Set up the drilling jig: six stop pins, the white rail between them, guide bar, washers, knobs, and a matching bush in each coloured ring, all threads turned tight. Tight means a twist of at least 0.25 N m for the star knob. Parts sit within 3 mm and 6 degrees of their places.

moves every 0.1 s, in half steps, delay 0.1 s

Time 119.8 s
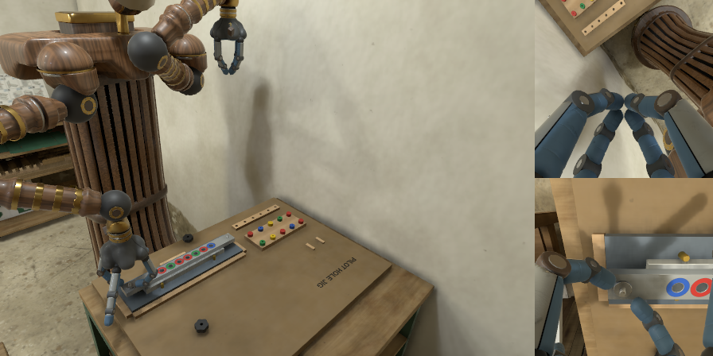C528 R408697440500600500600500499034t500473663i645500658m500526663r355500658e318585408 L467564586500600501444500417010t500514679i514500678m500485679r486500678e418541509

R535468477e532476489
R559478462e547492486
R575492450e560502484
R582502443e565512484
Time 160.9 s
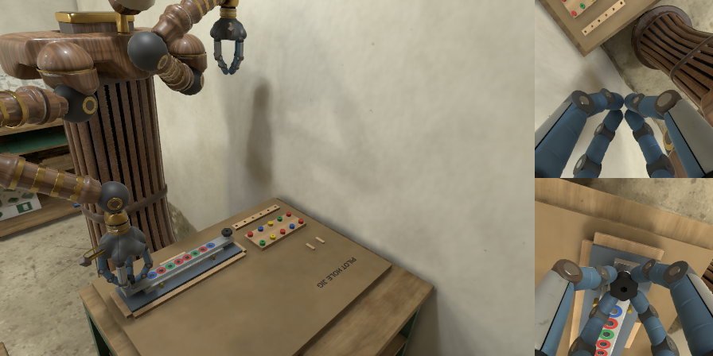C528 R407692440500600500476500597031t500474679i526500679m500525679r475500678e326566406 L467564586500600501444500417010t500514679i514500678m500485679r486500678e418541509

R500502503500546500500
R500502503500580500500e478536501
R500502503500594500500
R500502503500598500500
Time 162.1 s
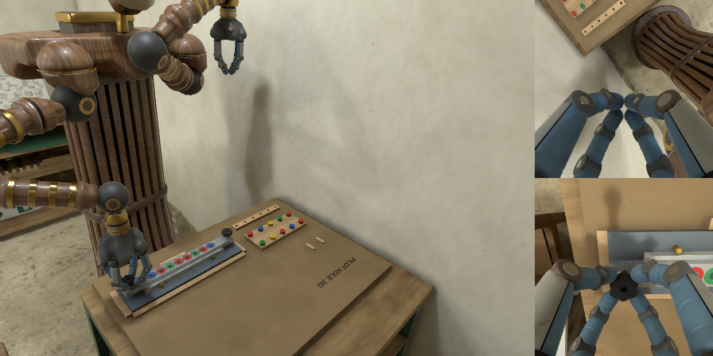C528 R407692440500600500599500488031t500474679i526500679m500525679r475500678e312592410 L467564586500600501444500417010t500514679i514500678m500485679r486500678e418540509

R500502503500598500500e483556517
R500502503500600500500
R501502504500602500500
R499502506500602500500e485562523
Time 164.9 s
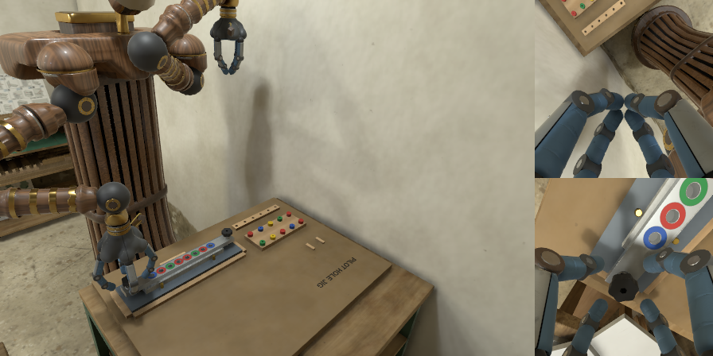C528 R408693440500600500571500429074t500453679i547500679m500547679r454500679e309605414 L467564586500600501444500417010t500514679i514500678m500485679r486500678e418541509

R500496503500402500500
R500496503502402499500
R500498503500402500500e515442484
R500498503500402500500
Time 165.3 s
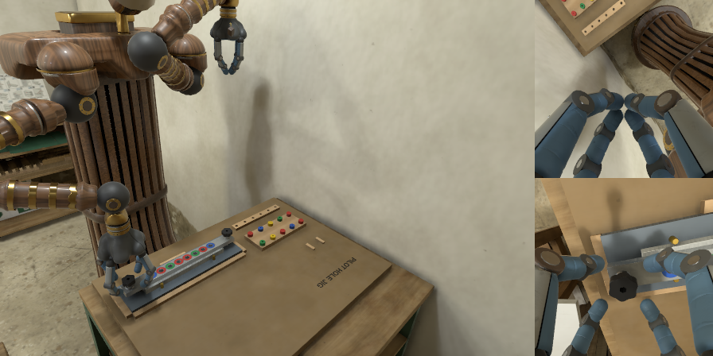C528 R407693440500600500600500498074t500453679i547500679m500547679r454500679e313592410 L467564586500600501444500417010t500514679i514500678m500485679r486500678e418541509

R500496503500402500500
R500498503500404500500
R500498503500410500500e526452491
R500498503500444500500
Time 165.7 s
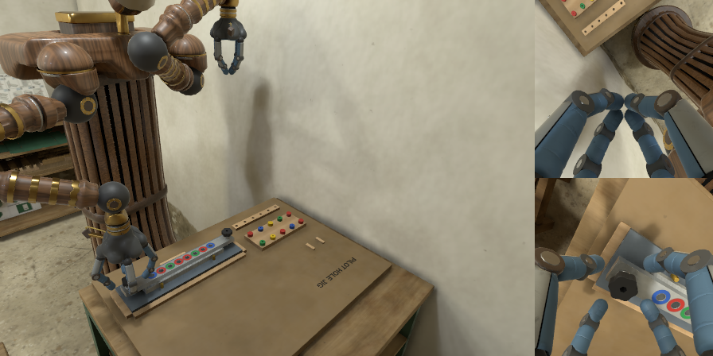C528 R407693440500600500575500566074t500453679i547500679m500547679r454500679e318581408 L467564586500600501444500417010t500514679i514500678m500485679r486500678e418541509

hold
R498498504
hold
R500498503500500500500
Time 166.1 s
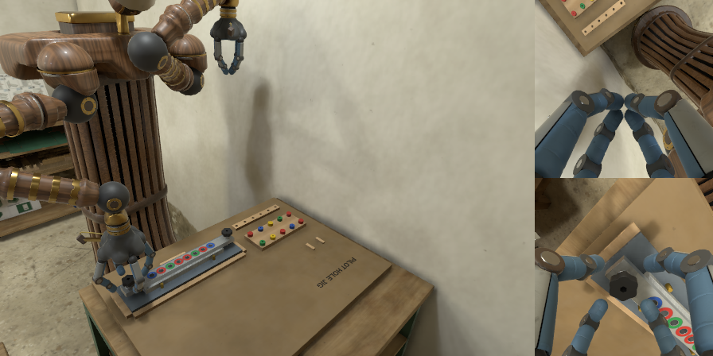C528 R407692440500600500569500572074t500453679i547500679m500547679r454500679e318579408 L467564586500600501444500417010t500514679i514500678m500485679r486500678e418541509

hold
R483498500
R450498497
R455496489
R492496479
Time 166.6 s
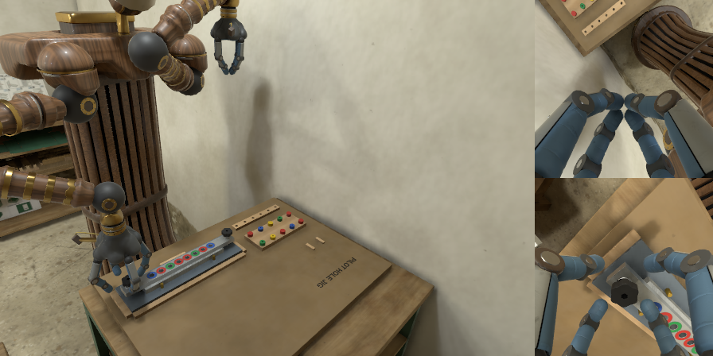C528 R403692439500600500569500572074t500453679i547500679m500547679r454500679e313578410 L468565586500600501444500417010t500514679i514500678m500485679r486500678e418541509

R522498472
R526500468
R515500467m495495499
R498500467m494492499
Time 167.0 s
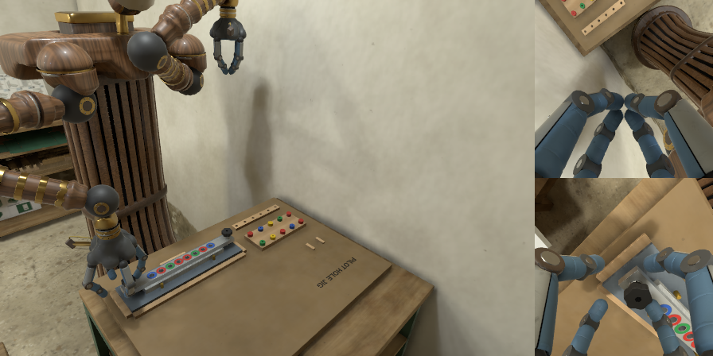C528 R404692433500600501569499573080t500453679i547500679m503553680r454500679e313577410 L467565586500600501444500417010t500514679i514500678m500485679r486500678e418541509

R482498469m495491498
R472498478m498489498
R467498492m502488497e474488512
R465498506m503489498e477488512
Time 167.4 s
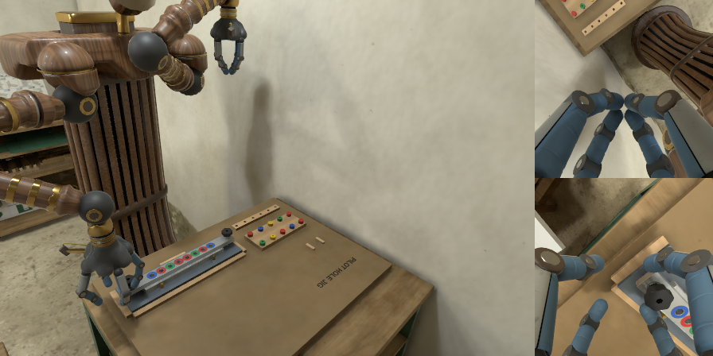C528 R401692427501600500569499572076t500453679i547500679m492549679r454500679e308575412 L467564586500600501444500417010t500514679i514500678m500485679r486500678e418541509

R467500519m508492498
R474500532m512497500
R487502539m514504502
R501502542m512511504
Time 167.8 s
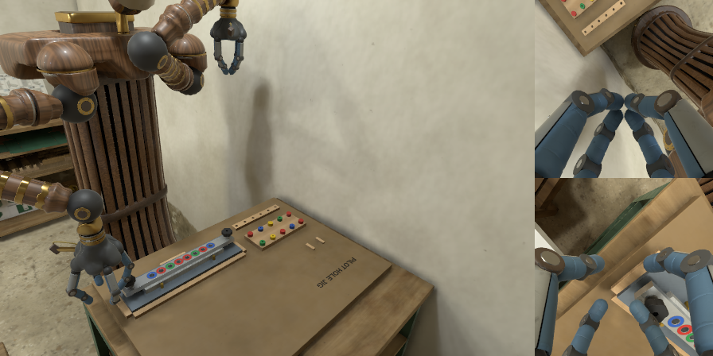C528 R395692429501600500570499571060t500453679i547500679m492533674r454500679e303574414 L467564586500600501444500417010t500514679i514500678m500485679r486500678e418540509

R516502535m509517506
R529504526m504519506
R537502513m501519506
R537500500m499515504
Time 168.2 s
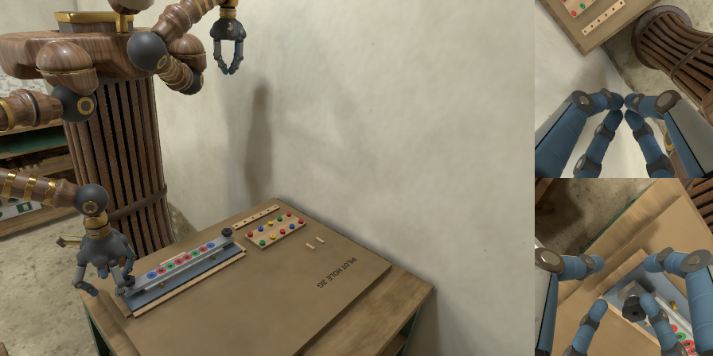C528 R397692436501600500569499572067t500453679i547500679m508540677r454500679e307576412 L467564586500600501444500417010t500514679i514500678m500485679r486500678e418540509

R531500488m496510502
R521500477m495504501
R507498472m493496499
R496496471m495492498
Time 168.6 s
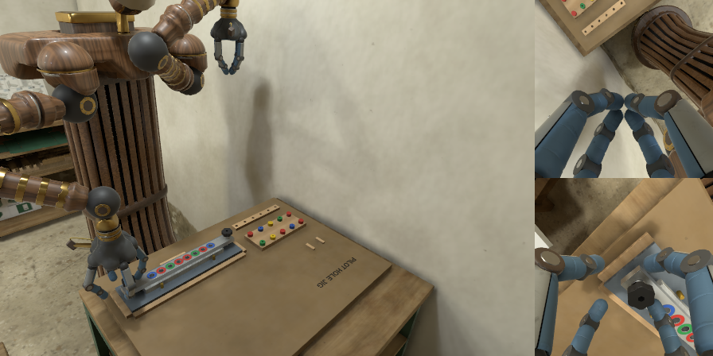C528 R404693433500600500569500572083t500453679i547500679m507556681r454500679e313578410 L467564586500600501444500417010t500514679i514500678m500485679r486500678e418541509

R483498473m495488497e483488507
R471498481m497486497e474488512
R465498493m500484496e468488514
R462500506m503484496
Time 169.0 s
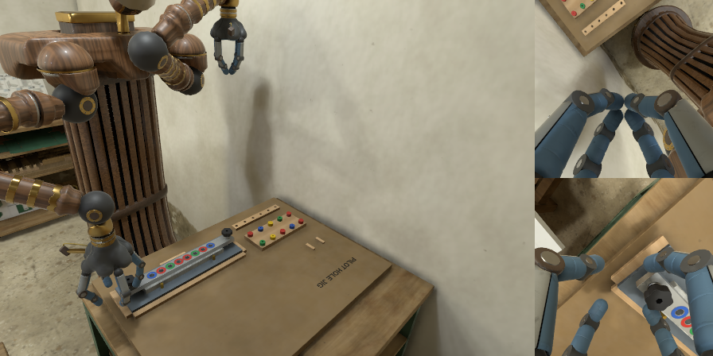C528 R401692427501600500570500572081t500453679i547500679m492554680r454500679e308575412 L467565586500600501444500417010t500514679i514500678m500485679r486500678e418541509

R467500522m504489497
R473498534m511493499
R487500539m513501502
R504502539m512507504
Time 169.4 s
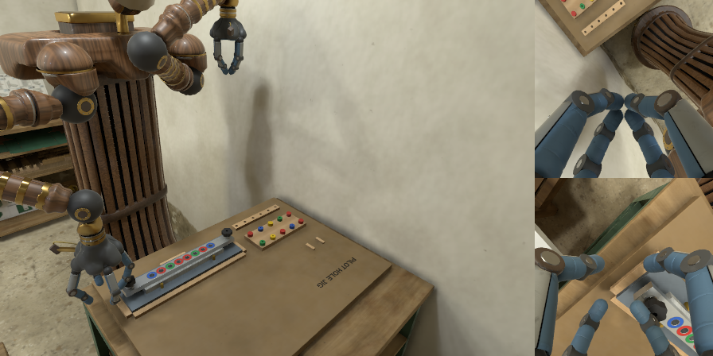C528 R395692429501600500570499571061t500453679i547500679m492534674r454500679e303574414 L467564586500600501444500417010t500514679i514500678m500485679r486500678e418540509

R518502534m508512505
R529502526m504516506
R537502513m501519506
R536502498m498518505
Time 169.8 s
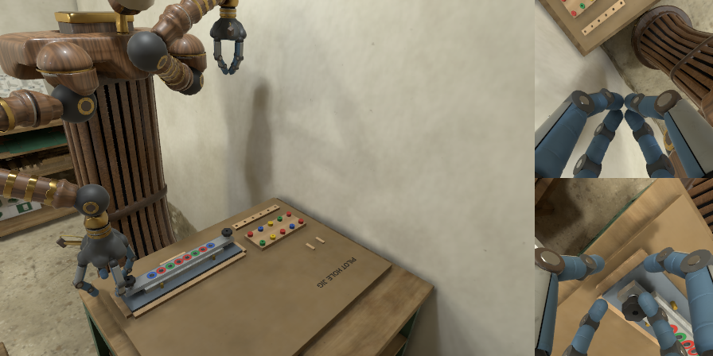C528 R398692436500600500569499572066t500453679i547500679m510539677r454500679e309577411 L467564586500600501444500417010t500514679i514500678m500485679r486500678e418541509

R531500485m494513503
R520498476m493507501
R516498495m492501500
R521498542m494497499e535508487
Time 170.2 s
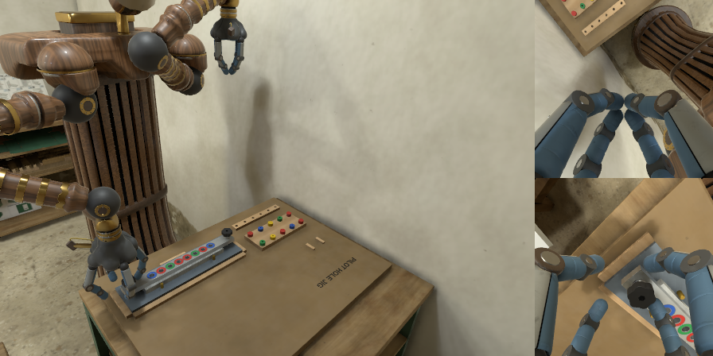C528 R405693432500600500569500572083t500453679i547500679m506556681r454500679e314578409 L467564586500600501444500417010t500514679i514500678m500485679r486500678e418541509

R520498555m494494499e535516487
R511498532m497493498e520508493
Rm499494499e506500498
hold
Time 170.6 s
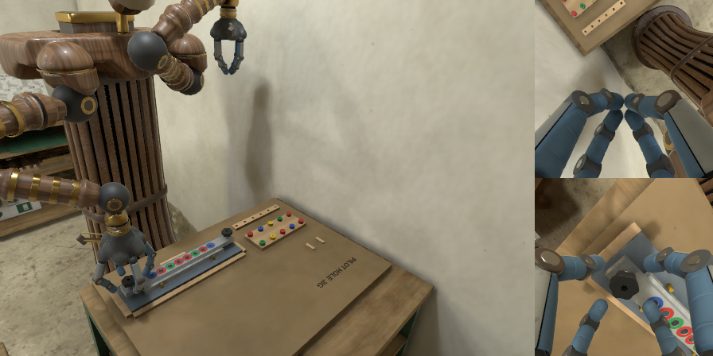C528 R408693440500600500569500572077t500453679i547500679m500550679r454500679e319580408 L467564586500600501444500417010t500514679i514500678m500485679r486500678e418540509

hold
hold
R496498474
R491498447
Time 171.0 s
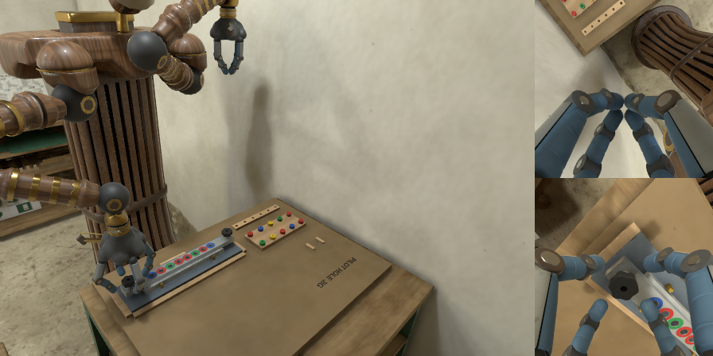C528 R408693440500600500569500572074t500453679i547500679m500547679r454500679e318580408 L467564586500600501444500417010t500514679i514500678m500485679r486500678e418540509

R481498447
R472498461
R467498475
R465500483m502494499
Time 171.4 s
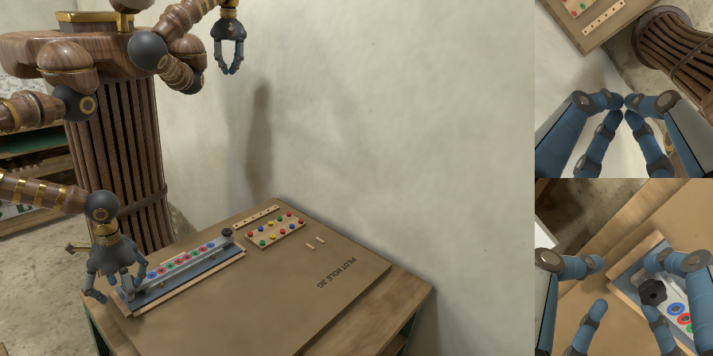C528 R404693429500600501569499572079t500453679i547500679m498552680r454500679e312577410 L467564586500600501444500417010t500514679i514500678m500485679r486500678e418540509

R464500499m505491498
R462500513m506489498
R467500529m510490498
R478500541m513497500
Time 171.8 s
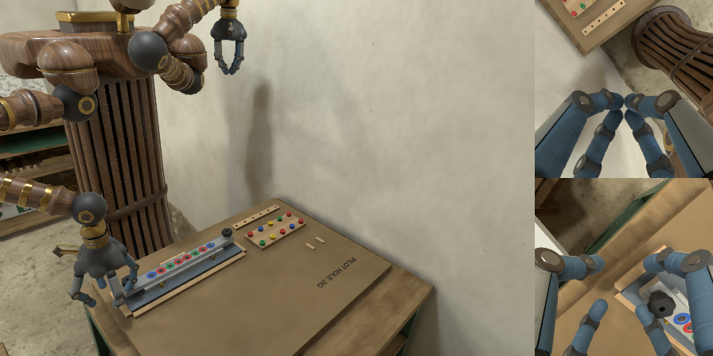C528 R398693426501600500570500571072t500453679i547500679m488545678r454500679e305575413 L467564586500600501444500417010t500514679i514500678m500485679r486500678e418540509

R494500546m515505502
R510502545m514513505
R528504534m512519506
R539504523m506522507
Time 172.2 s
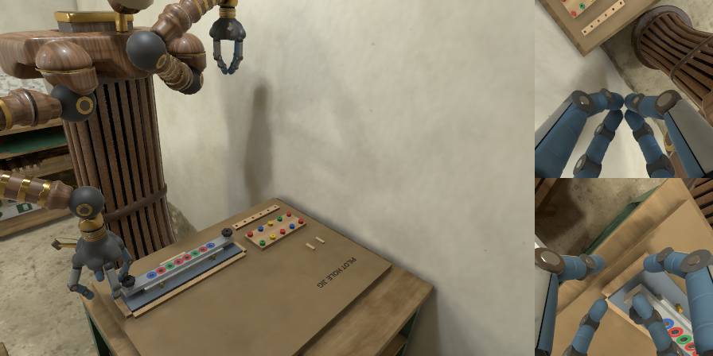C528 R395692435501600500570499572059t500453679i547500679m506532674r454500679e305577413 L467564586500600501444500417010t500514679i514500678m500485679r486500678e418540509

R555502524m504520505
R563500528m500513503e572516470
R540498521m492501500e549512482
R511496509m489494499e514504495
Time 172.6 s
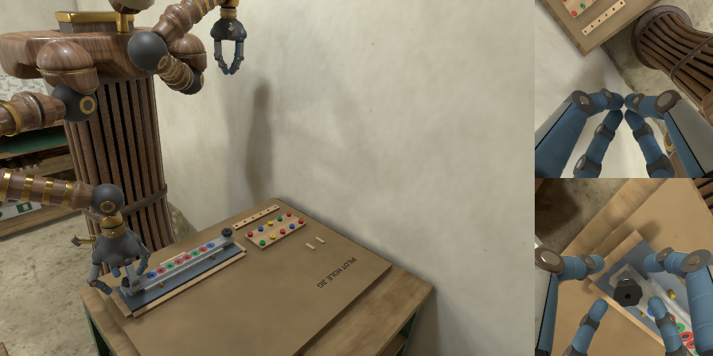C528 R408693439500600500569500572081t500453679i547500679m511554680r454500679e318581408 L467565586500600501444500417010t500514679i514500678m500485679r486500678e418541509

Rm491493499
R496498505m496495499
hold
hold
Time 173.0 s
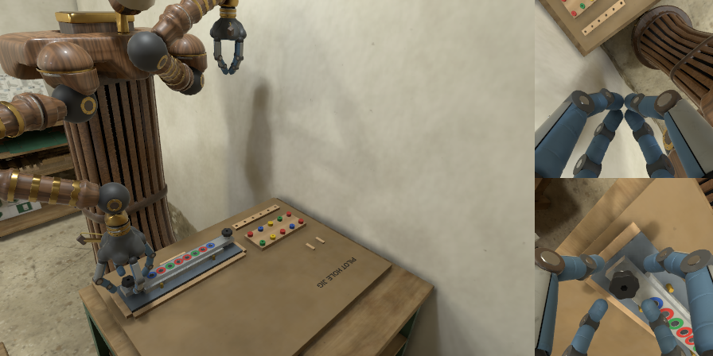C528 R407693440500600500569500572075t500453679i547500679m500548679r454500679e318581408 L467564586500600501444500417010t500514679i514500678m500485679r486500678e418540509

hold
R502500503
hold
hold
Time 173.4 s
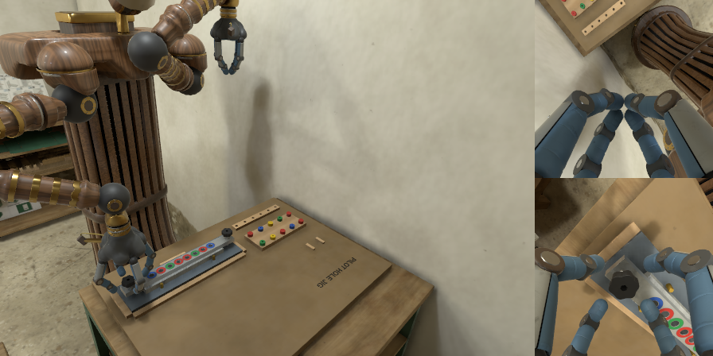C528 R408693440500600500569500572074t500453679i547500679m500547679r454500679e318581408 L467564586500600501444500417010t500514679i514500678m500485679r486500678e418541509

hold
R500498503500484500500t500504500i495500500m500495500r504500500
R501500504500464500500
R501500504500438500500t500504500m500495500r504500500
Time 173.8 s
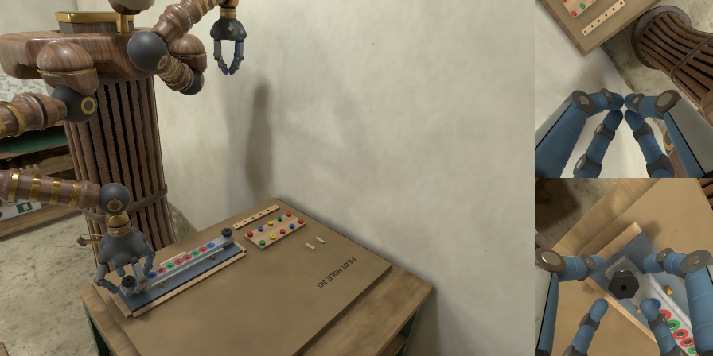C528 R408693440500600500562500578070t500455679i545500679m500545679r455500679e319580408 L467564586500600501444500417010t500514679i514500678m500485679r486500678e418540509

R500500503500416500500t500504500i495500500m500495500r504500500
R498498501500406500500t500504500i495500500m500495500r504500500e531452495
R498498504500404500500t500504500i495500500m500495500r504500500
R500496503499404498500t500504500i495500500m500495500r504500500
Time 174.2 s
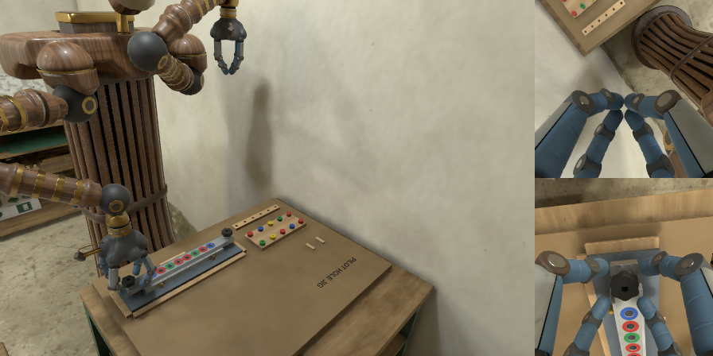C528 R408694440500600500493500600058t500461679i538500679m500538679r461500679e326570406 L467564586500600501444500417010t500514679i514500678m500485679r486500678e418540509

R500498503499404498500t500504500i495500500m500495500r504500500e533452498
R500498503500404500500t500504500i495500500m500495500r504500500
R500498503500412500500t500504500i495500500m500495500r504500500
R500498503500450500500t500504500i495500500m500495500r504500500
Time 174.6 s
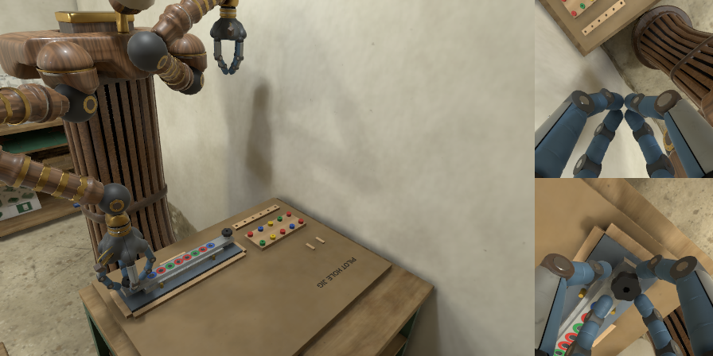C528 R408694440500600500434500575048t500465679i533500679m500533679r464500679e332561406 L467564586500600501444500417010t500514679i514500678m500485679r486500678e418540509

R500496503500488500500t500504500i495500500m500495500r504500500
R500498503500504500500t500504500i500499500m500495500r505500500
R500498503500508500500t500504500m500495500r505500500
R500498503500508500500t500504500i500500499m500500499r505500500
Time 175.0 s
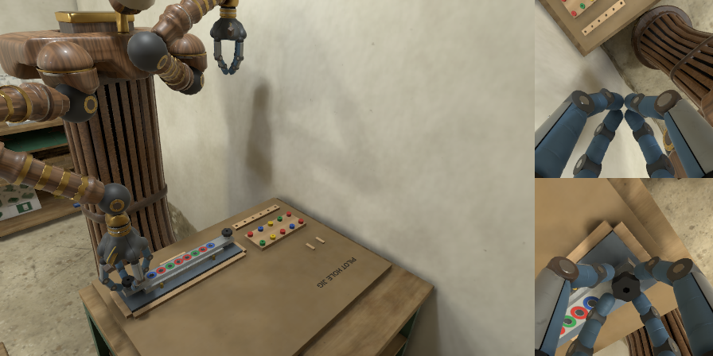C528 R408694440500600500426500567039t500470679i532500680m500529679r469500679e334559406 L467564586500600501444500417010t500514679i514500678m500485679r486500678e418540509

R500498503500514500500t500504500m500500499r505500500
R501500502500546500500t500499500r505500500
R500500503500582500500t500499500r505500500
R498498504500596500500r505500500
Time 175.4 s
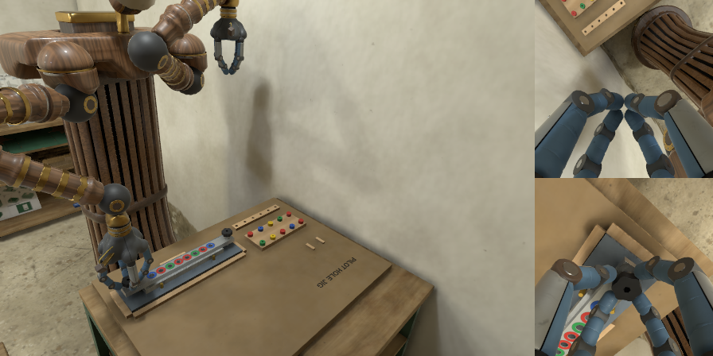C528 R408694440500600501455499589037t500472679i532500679m500529679r476500679e329564406 L467564586500600501444500417010t500514679i514500678m500485679r486500678e418540509

R500498503497596500500r505500500
R500500503498596501500t500510495i485500493m500485493r515499492e474546502
R500500503500598500500t500523487i467500481m500468481r532499478
R498498504500598500500t500533478i453501467m500456467r545499462
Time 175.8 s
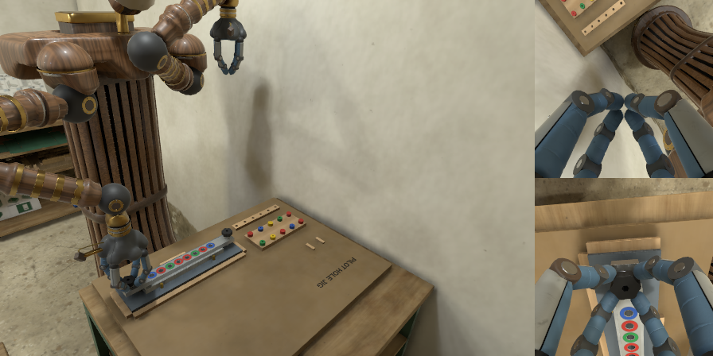C528 R408694440500600500528500596032t500474678i530499678m500525677r478501679e322575407 L467565586500600501444500417010t500514679i514500678m500485679r486500678e418541509

R499498506500598500500r545499463e475548506
R498496507500598500500m501458469r544499464
R499496508500596500500m502459470
R500496510500596500500
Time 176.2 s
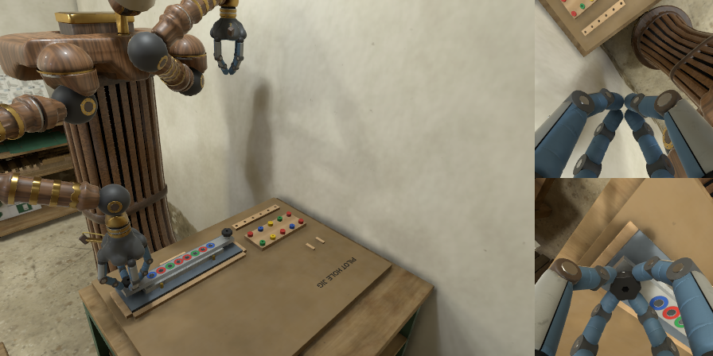C528 R408694439500600500586500550030t500474677i529499677m498524677r479501678e316586408 L467564586500600501444500417010t500514679i514500678m500485679r486500678e418541509

R500496510500598500500e478550511
R501496512500598500500
R503496510502596499500m504459470
R503496510500596497500
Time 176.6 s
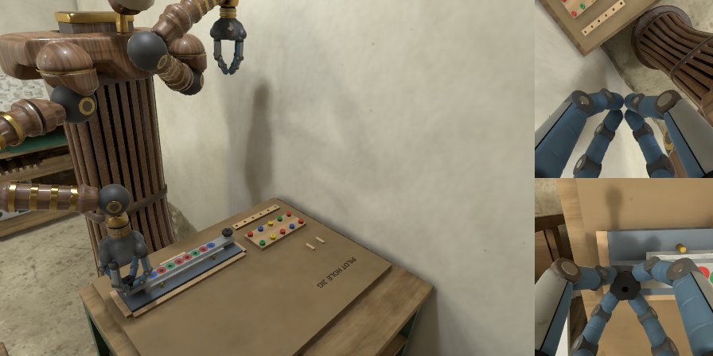C528 R407694439499600500597501477030t500474677i529499677m498524677r479501678e311598412 L467564586500600501444500417010t500514679i514500678m500485679r486500678e418540509

R503496510499598498500e484558519
R504496509500598500500e489556518
R507496510502598499500e491560521
R507496510499600498500m506459469e488564524
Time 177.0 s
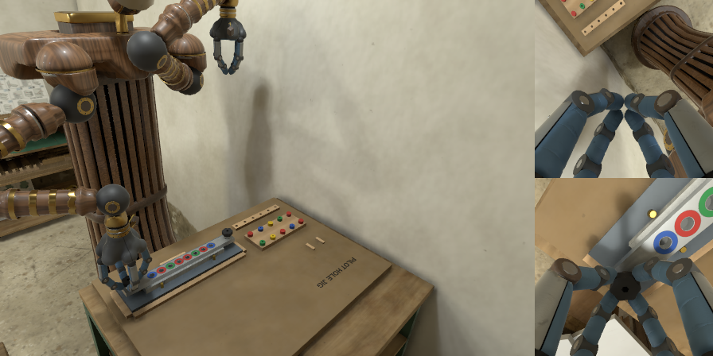C528 R407694439499600500554500416030t500475677i529500677m497525677r478501678e307611416 L467564586500600501444500417010t500514679i514500678m500485679r486500678e418540509

R507496510499602498500e491570529
R509496509499602498500e494568529
R508496507499602498500e498566531
R509496506499602498500e500570534
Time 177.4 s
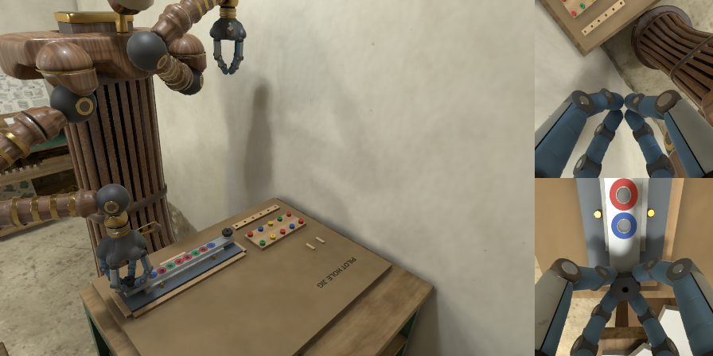C528 R407694440499600500487500401030t500475677i529500677m498525677r478501678e306622421 L467564586500600501444500417010t500514679i514500678m500485679r486500678e418540509

R508496504499602498500e500570537
R508496504499590498500e503560535
R508496501499550498500
R508496501t499530480i455499468m507458469r544498464
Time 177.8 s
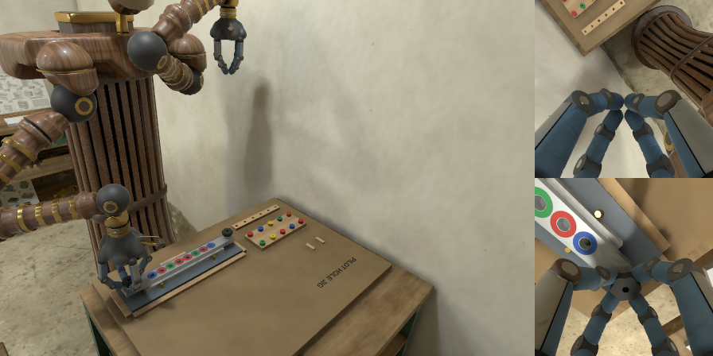C528 R407694440499600500426500433030t500475677i529500677m498525677r479501678e305637430 L467564586500600501444500417010t500514679i514500678m500485679r486500678e418540509

hold
hold
R508496501499534498500
R507496500499562498500
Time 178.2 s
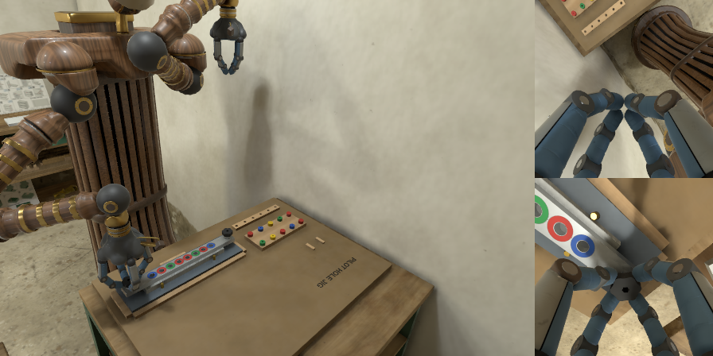C528 R407694440499600500418499443030t500475677i529500677m498525677r479501678e306641432 L467564586500600501444500417010t500514679i514500678m500485679r486500678e418541509

R507496500499544498500e505528516
hold
Rt499530481m508458469
hold
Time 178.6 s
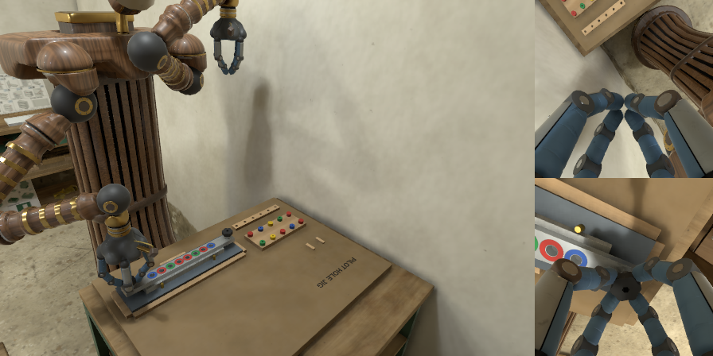C528 R407694441499600500408499461030t500475677i529500677m498525677r479502678e306644434 L467564586500600501444500417010t500514679i514500678m500485679r486500678e418541509

Rt499523486i464500477m506466478r535498475
R506496498499496498500t500508496i487500494m502487494r513499493
R506496498499494498500t500499500i500500501m499500500r499500500
R504496499499492498500t500499500i501500500m500501500
R504498499500492500500t500498499i502499499m501501499r500500499
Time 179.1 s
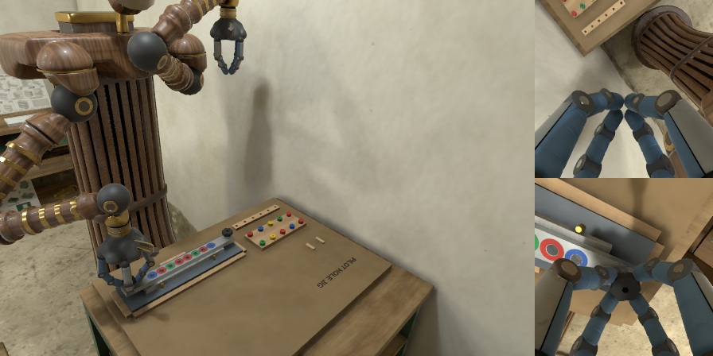C528 R407694440499600500409499458035t500473677i530501678m496528678r475502679e306644434 L467564586500600501444500417010t500514679i514500678m500485679r486500678e418541509

R504498502500492500500t500498499i503499499m502501499r500500499
R501498502499484498500t500495500i505499500m503503499r496499499
R501498502499448498500t500495501i504500501m504504500r491498499
R501498502500412500500t500495502i502500501m503505501r490498499e493438460
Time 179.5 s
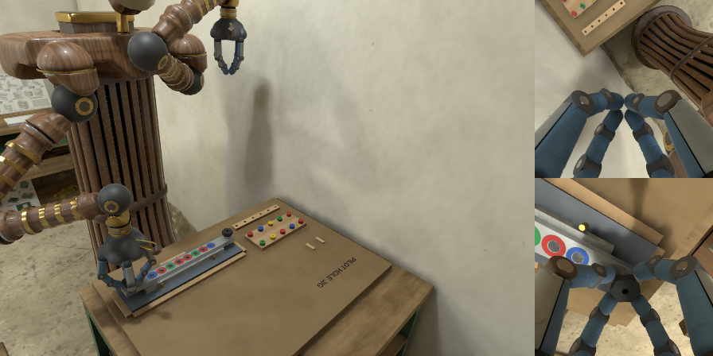C528 R408694440500600500415500447041t500470677i533500677m498531677r472501679e307643433 L467564586500600501444500417010t500514679i514500678m500485679r486500678e418541509

R500498503500398500500m501503501r493499500
R500498503502398499500t500498501r498500501e496430461
R500498503502400499500
R500496503500400500500m500500501e505432466
